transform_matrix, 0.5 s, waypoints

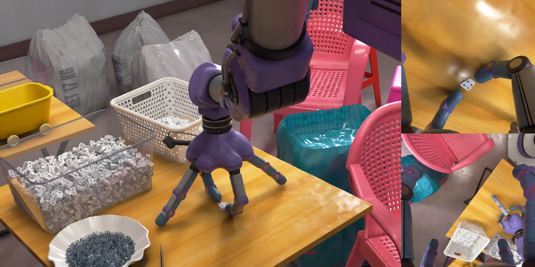R 663 -190 350, 0 0 -100, -12 99 0, 195, tips 0 -110 179, 109 0 179, 0 109 179, -109 0 179. L 594 127 2, -6 -1 -100, 99 12 -6, 37, tips 0 28 162, 144 0 160, 0 -29 163, -146 0 157. Camera -462 531 759, 84 -29 -46, -35 -94 -5
right matrix: -0.993 -0.120 0.000 0.663 -0.120 0.993 0.000 -0.190 0.000 0.000 -1.000 0.350; gripper: 0.195; thumb: 0.000 -0.110 0.179; index: 0.109 0.000 0.179; middle: 0.000 0.109 0.179; ring: -0.109 0.000 0.179
left matrix: -0.124 0.990 -0.062 0.594 0.992 0.124 -0.006 0.127 0.001 -0.062 -0.998 0.002; gripper: 0.037; thumb: 0.000 0.028 0.162; index: 0.144 0.000 0.160; middle: 0.000 -0.029 0.163; ring: -0.146 0.000 0.157

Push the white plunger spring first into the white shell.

left matrix: -0.120 0.991 -0.061 0.595 0.993 0.120 -0.007 0.129 0.000 -0.061 -0.998 -0.001; gripper: 0.025; thumb: 0.000 0.021 0.163; index: 0.146 0.000 0.158; middle: 0.000 -0.021 0.163
